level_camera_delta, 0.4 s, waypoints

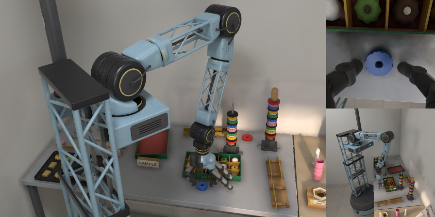R 113 1216 1357, 1 100 0, 98 -1 -19, 57, tips 0 -42 176, 30 125 157, 0 39 178, -30 124 158. Base. Camera 2009, -3 51 86, 100 6 0

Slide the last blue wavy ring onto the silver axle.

R500510500500500500484t500508500i500500500m500491500r500501499
